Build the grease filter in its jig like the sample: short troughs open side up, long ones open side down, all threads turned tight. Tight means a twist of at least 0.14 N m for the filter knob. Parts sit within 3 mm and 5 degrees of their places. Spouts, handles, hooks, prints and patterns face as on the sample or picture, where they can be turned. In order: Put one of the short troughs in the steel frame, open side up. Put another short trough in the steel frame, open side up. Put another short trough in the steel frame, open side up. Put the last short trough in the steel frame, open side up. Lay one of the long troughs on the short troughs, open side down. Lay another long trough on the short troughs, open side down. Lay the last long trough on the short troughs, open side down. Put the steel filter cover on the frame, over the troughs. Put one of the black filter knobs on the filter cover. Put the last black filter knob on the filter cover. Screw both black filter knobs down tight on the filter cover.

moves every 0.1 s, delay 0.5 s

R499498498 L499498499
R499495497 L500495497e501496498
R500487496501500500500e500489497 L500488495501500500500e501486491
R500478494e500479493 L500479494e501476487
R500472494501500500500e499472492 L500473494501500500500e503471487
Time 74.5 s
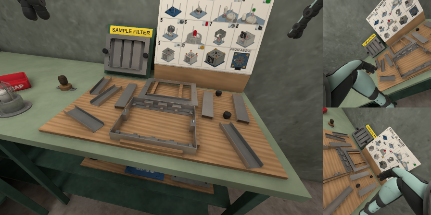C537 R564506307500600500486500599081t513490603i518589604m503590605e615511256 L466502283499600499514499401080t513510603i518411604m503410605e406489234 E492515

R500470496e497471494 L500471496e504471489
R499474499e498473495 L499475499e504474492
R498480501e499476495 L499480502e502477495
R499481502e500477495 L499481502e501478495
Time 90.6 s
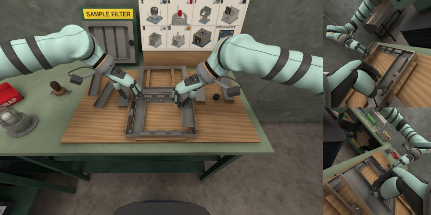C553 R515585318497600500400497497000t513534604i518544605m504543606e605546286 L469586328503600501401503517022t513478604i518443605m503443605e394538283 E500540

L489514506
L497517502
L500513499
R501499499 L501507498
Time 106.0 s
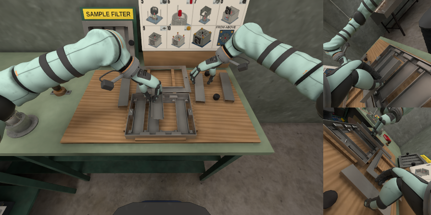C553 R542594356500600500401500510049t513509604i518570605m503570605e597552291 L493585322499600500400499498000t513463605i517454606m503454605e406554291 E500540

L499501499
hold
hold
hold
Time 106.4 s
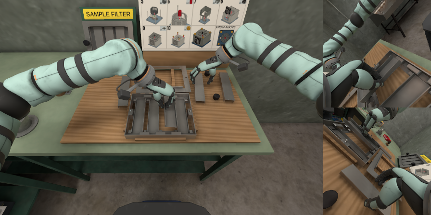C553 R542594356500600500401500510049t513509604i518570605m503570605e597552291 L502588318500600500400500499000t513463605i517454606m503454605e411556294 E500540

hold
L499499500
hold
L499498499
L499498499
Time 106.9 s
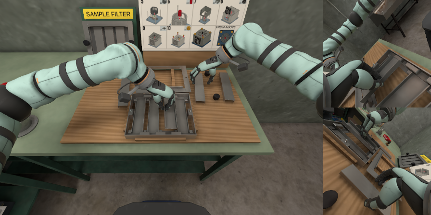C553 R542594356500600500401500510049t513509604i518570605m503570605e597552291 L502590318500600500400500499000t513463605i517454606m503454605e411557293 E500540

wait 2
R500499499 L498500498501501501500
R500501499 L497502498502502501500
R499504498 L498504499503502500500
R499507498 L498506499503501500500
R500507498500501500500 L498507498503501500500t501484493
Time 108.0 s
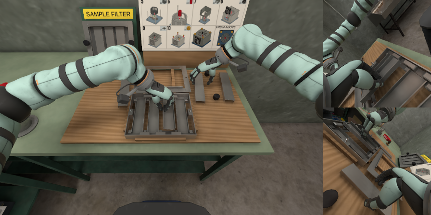C553 R542595356500600500401500510049t513509604i518570605m503570605e597553291 L501591318500600503400500501000t513463605i517454606m503454605e410558293 E500540

R502501498 L499502497
L500503498498500500500
R500499499 L499505499495500500500
R500499499 L499504500495500500500
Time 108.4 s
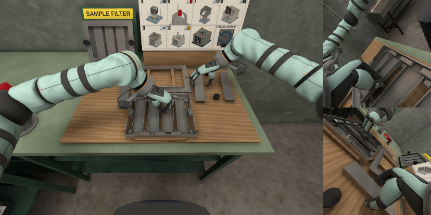C553 R542598356500600500401500511049t513509604i518570605m503570605e598553290 L501595318499600507400499502000t512463605i517454606m503454605e409561292 E500540

L499502501497500500500
hold
L499499499
hold
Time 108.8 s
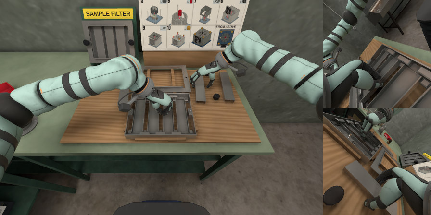C553 R543599356500600500401500511049t513509604i518570605m503570605e598554290 L501597317499600505400499502000t512463604i517454606m503454605e409562292 E500540

hold
Lt501492497i500506498m500503499
L500498499t500499500i500500501m500501500
L501498499t500501500i500499500m500499500
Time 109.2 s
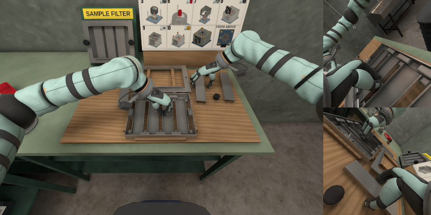C553 R543599356500600500401500511049t513509604i518570605m503570605e598554290 L500599318500600500400500502000t512464605i517454606m503454605e410563292 E500540

L502498499t500501500i500498500m500498500
L502498499t500502500i500498499m500497500
L502495499t500502499i500494500m500497500
L501488499t500508499i500489499m500494500
L500482498t501508499i500490500m500496500
L499487498t501506499i501494499m500498500
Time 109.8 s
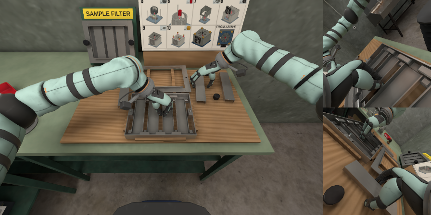C553 R543599356500600500401500511049t513509604i518570605m503570605e598554290 L501599318499600500400499502000t512466605i517453607m503453606e410563292 E500540

Lt500502500i501500499
hold
L500499499
Lt500499500
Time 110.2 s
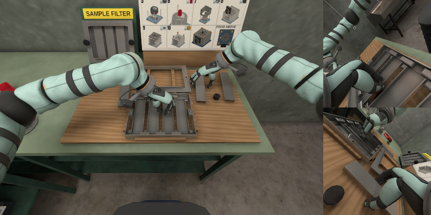C553 R543599356500600500401500511049t513509604i518570605m503570605e598554290 L501596318500600500400500502009t512471605i517449607m503448605e411561293 E500540

hold
Rt500506500i500494500m500495500 L500495499t500505500i500494500m500494500
L499490499t500511500i500489500m500489500
R499499499m500495500 L498485499t500516500i500484500m500484500
R497499499t499504500i500495500m500495500 L497479501t500518500i500483500m500483500
R497498499t499504500i500495500m500495500 L491481506500499500500
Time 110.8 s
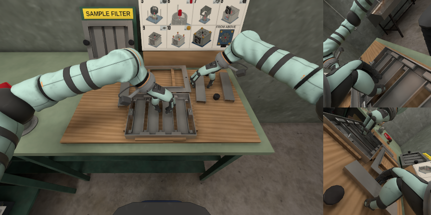C553 R543599356500600500401500511049t513509604i518570605m503570605e598554290 L501594317499600500400499502014t512474604i518447605m503447605e411560293 E500540

R497498499t500499500m500495500 L480490514
R497498499t500503500i500499500m500499500 L469497523500498500500
Rt501510498i500496499m500499499 L459499530500496500500
R499497498t501518497i500493499m500497499 L454499534500496500500
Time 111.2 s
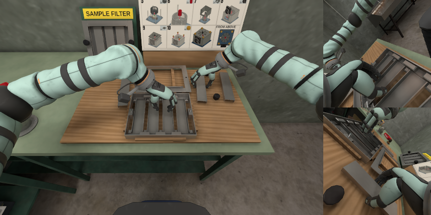C553 R543599356500600500401500511039t513514605i518565605m503566605e598554290 L501590318499600500400499502033t512483604i518438606m503438606e411557293 E500540

R500494498t501518496i500491498m500495498 L453499535500497501500
R500485499i500489498m500493498 L454499534500497501500
R500472499 L456499532501496500500
R497467496 L463500527501497500500
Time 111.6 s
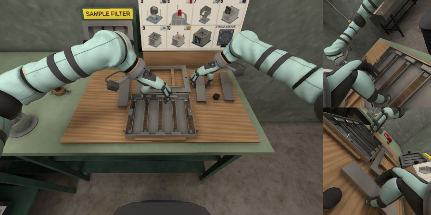C553 R542599356500600500401500511037t513513605i518562605m503562606e597554291 L493586324500600500400500500057t512496604i518426606m503426605e406555292 E500540

R492471491500499500500 L473504519501498501500
R483480483500498500500 L485510510
R470491473500498500500 L495515503
R461497465500497500500e499496501 L499515500
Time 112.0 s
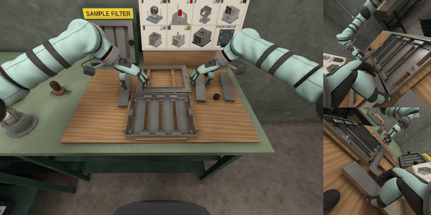C553 R542596356500600500401500511034t513516604i518563605m503563605e598553290 L472586340500600499400500494058t512496604i518426606m503426605e400554288 E500540

R456498461500496501500 L500510499
R454499460500496501500 L500504499
R454499459499497500500 L501500499
R456499460499497500500 L501499498500499500500
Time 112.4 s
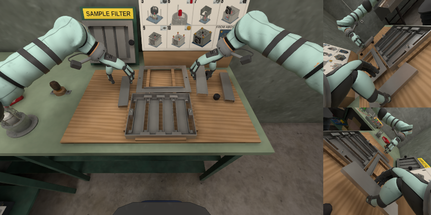C553 R538585352500600500400500510034t513516604i518562605m503563605e599547290 L460588349500600500400500491058t512496604i518426606m503426605e400556287 E500540

R458500462500497501500
R466500470500497501500 L500498499
R479502481
R490505490
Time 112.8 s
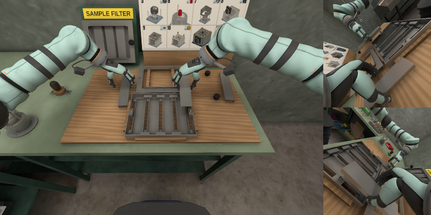C553 R519585336500600501400500505034t513516604i518562605m503563605e598545291 L460593349500600500400500491058t512496604i518426606m503426605e400558287 E500540

R497508495
R501507499
hold
R500499499
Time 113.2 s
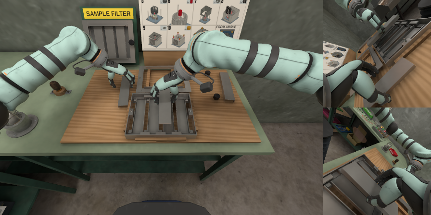C553 R501585320500600501400500500034t513516604i518562605m503563605e592544294 L460594349500600500400500490058t512496604i518426606m503426605e400558287 E500540

hold
hold
hold
hold
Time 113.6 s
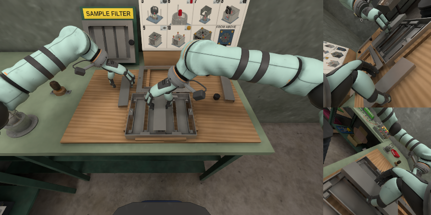C553 R498589318500600500400500500034t513516604i518562605m503563605e590546295 L460594349500600500400500490058t512496604i518426606m503426605e400558287 E500540

hold
L501498498
L502498498
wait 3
R502501499502499501500 L500500499t500494500i500504500m500505500
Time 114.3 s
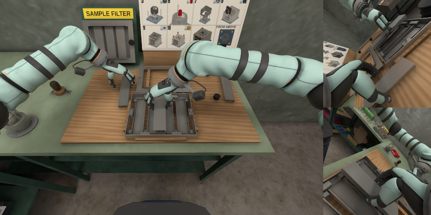C553 R498589318500600500400500500034t513516604i518562605m503563605e590546295 L460594349500600500400500490058t512496604i518426606m503426605e400558287 E500540

R503503499504499501500 L500503499
R502504498505500500500 L501508499i500504500m500505500
R501505497505500500500 L501511499500501500500t500495500i500504500m500505500
R500506496 L501509499t500495500i500505500m500505500
R500507496 L501505498m500505500
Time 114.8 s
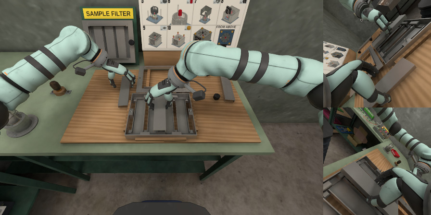C553 R498589318500600500400500500034t513516604i518562605m503563605e590546295 L460594349500600500400500490058t512496604i518426606m503426605e400558287 E500540

R500507499497500500500 Lt500496500i500505500m500505500
R500508500495500500500 Lt500496500i500505500m500505500
R501506500494500500500 Lt500496500i500506500m500506500
R501504501494500500500 Lt500501500i500506500m500500499
